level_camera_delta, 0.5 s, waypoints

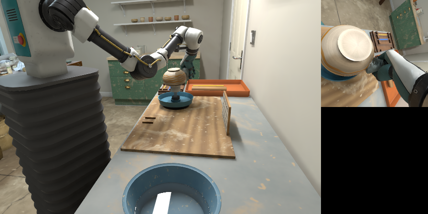R 149 257 1095, 26 96 -9, -46 21 87, 0, tips 15 47 121, 23 59 125, 4 56 125, -13 51 122, -28 54 109. Base. Camera 412, -2 36 93, 100 5 0

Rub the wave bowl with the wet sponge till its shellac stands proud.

R500500450499563506500t503520490i498483493m501493496 B500500500
